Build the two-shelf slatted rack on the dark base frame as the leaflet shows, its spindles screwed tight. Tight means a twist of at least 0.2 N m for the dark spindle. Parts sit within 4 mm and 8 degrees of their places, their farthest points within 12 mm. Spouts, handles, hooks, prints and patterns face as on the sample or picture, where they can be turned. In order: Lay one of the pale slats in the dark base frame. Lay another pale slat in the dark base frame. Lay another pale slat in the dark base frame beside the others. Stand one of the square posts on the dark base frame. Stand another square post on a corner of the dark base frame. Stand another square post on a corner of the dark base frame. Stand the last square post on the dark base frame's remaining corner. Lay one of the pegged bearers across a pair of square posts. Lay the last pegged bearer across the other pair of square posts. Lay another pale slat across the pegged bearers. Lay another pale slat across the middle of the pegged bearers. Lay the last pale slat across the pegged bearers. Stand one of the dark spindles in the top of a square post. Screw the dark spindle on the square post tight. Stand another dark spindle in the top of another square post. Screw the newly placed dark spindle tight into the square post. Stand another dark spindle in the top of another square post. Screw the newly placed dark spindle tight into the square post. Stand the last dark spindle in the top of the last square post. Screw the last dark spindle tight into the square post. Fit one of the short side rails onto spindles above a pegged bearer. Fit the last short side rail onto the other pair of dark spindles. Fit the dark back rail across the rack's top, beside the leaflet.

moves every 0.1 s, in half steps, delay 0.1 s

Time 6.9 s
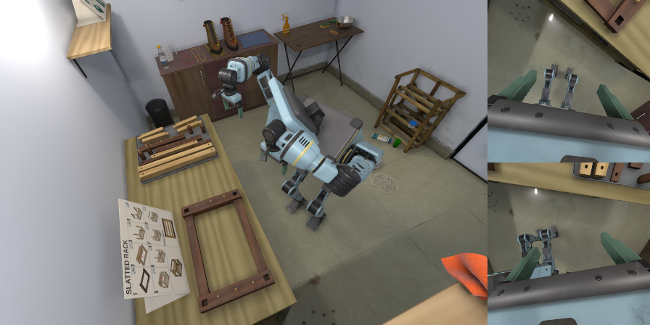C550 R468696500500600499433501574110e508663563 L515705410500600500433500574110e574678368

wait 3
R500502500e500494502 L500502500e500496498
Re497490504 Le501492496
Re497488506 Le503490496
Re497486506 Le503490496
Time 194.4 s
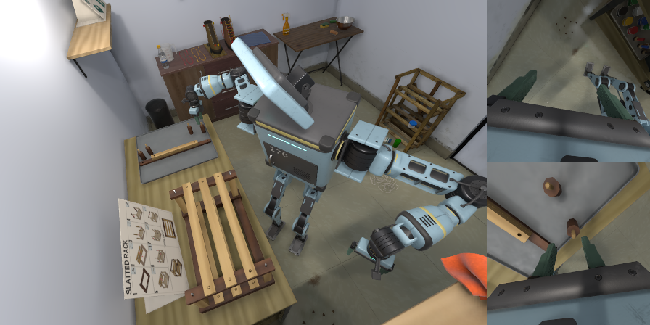C550 R405742546500600500524500597046e480670544 L595740313500600500420500561110e664669343

R499502506
hold
hold
R498518500
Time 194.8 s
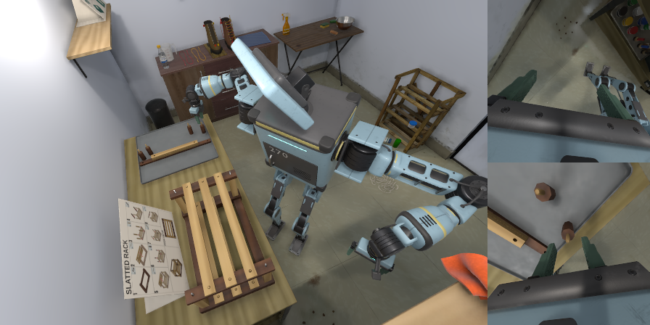C550 R404743548500600501526499597046e479670544 L595740313500600500420500561110e664669343

R498538500
R498548500
R498552498
R500554498
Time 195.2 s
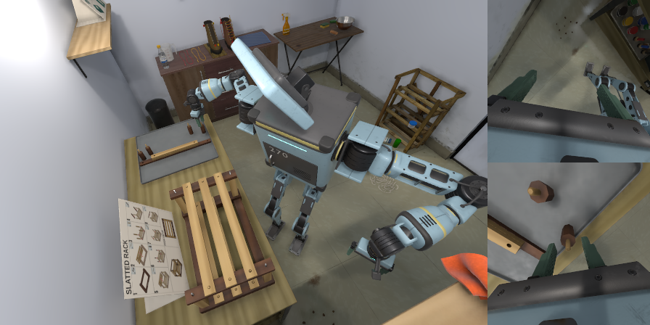C550 R404751548500600501526499596046e478673544 L595740313500600500420500561110e664669343

R500552500500500500490
R500540500
R500528500e494520497
R500514500
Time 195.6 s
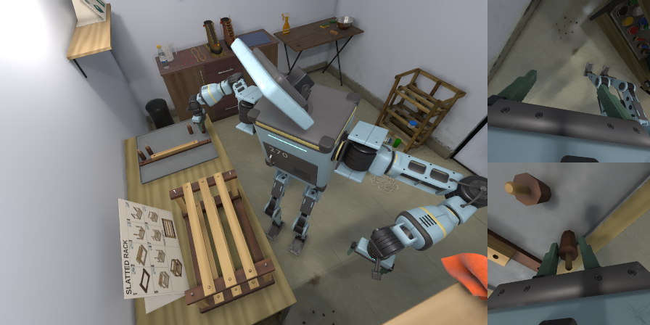C550 R404761548500600501526499597036e476677543 L594740313500600500420500561110e664669343

R500506500
hold
hold
R500498500500500500464
hold
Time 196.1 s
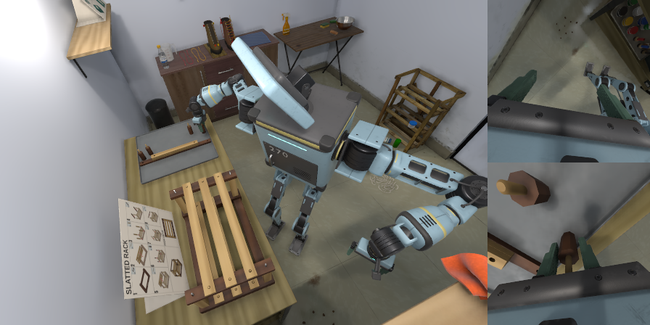C550 R404762548500600501526499596036e475679543 L595740313500600500420500561110e664669343

hold
hold
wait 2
R500472498
R499442494500496500500
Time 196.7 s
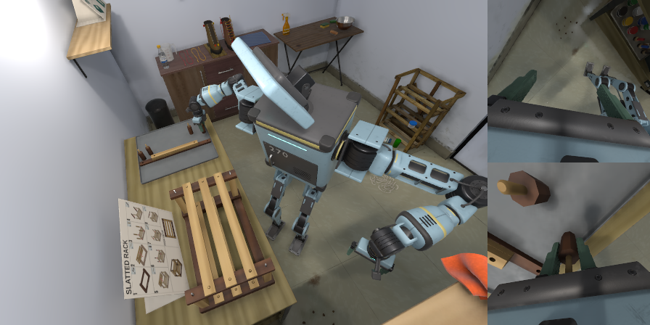C550 R404762548500600501526499596029e476678543 L594740313500600500420500561110e664669343

R496434475500480500500
R490438452500462500500
R483444430500448500500e490476500
R482448420500442498500e482482497
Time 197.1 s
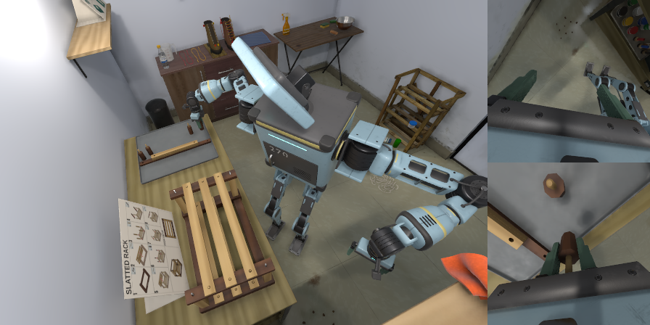C550 R403749543500600501512499599029e477672544 L595740313500600500420500561110e664669343

R481450416498438498500e474482496
R481450416498436500500e471482493
R483452418500438500500e469484493
R485454419500438500500e465488490
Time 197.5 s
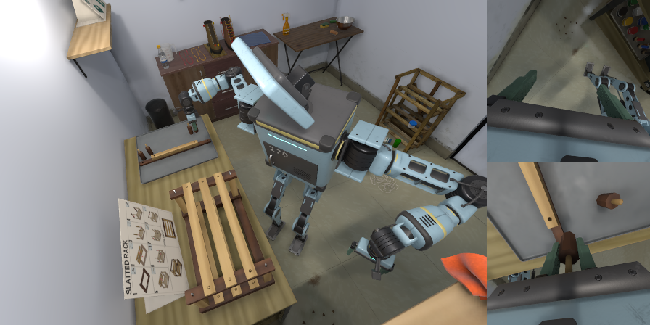C550 R399738525500600501466499594029e472668543 L594739313500600500420500561110e664669343

R483452416498438500500e461488488
R485456419500438500500e458490485
R487458419500438500500e454492482
R488458421500438500500e456494483
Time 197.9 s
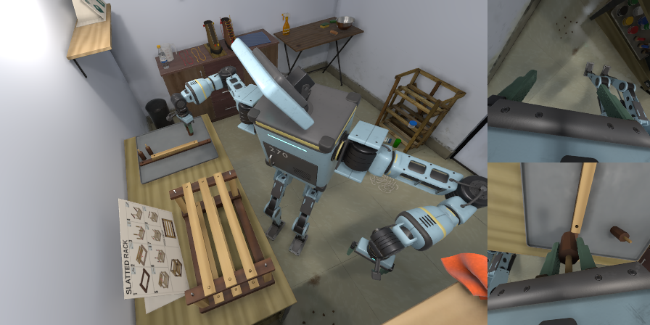C550 R395728506500600501427499568029e464665540 L595740313500600500420500561110e664669343

R491460419500436500500e453496478
R491460419500436500500e451498476
R490464421500438498500e450498474
R492464422500438500500e448498469
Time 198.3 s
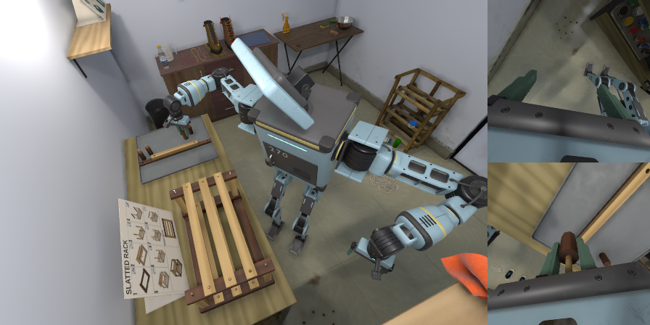C550 R393719489500600501404499526029e453664536 L595740313500600500420500561110e664669343

R494466422500438500500e447498465
R494468422498438500500e451498466
R496470422498438500500e448498459
R498472423500438500500e450498458
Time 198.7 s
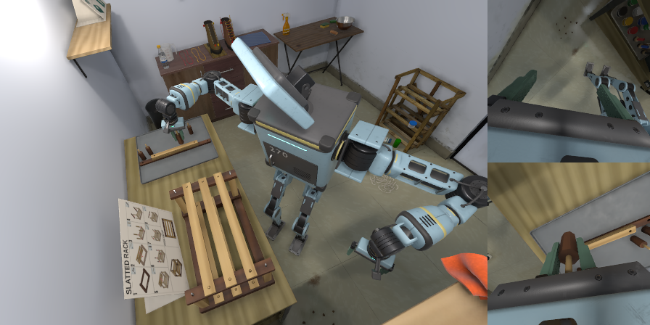C550 R391712471500600500402500479029e442664529 L595740313500600500420500561110e664669343

R498470423500438500500e449500453
R500474425500438500500
R500474425500438500500
R504478426500438500500
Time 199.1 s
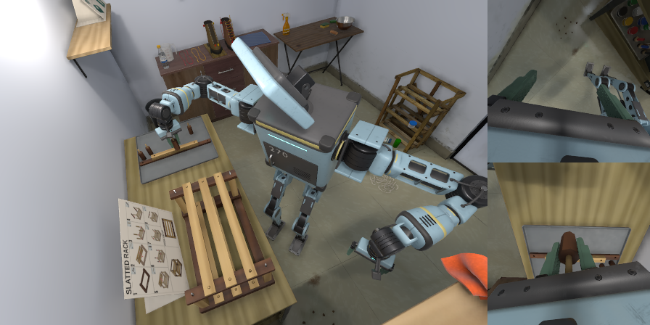C550 R391706455500600500422500437029e431664519 L594739313500600500420500561110e664669343

R504478424500438500500
R506478426500438500500
R508482426500438500500
R508482426500436500500
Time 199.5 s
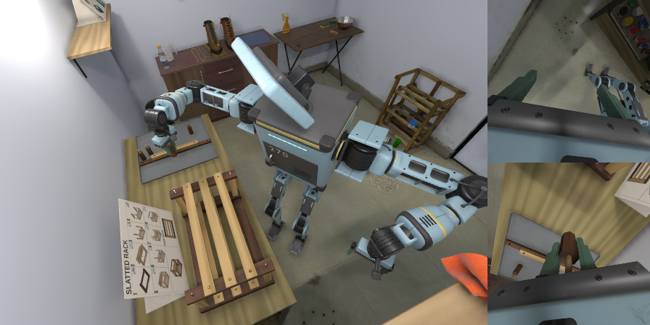C550 R392701436500600500465500406029e420662504 L595740313500600500420500561110e664669343

R508484428500438500500
R509486429500438500500
R512488427500436500500
R514488427498438500500
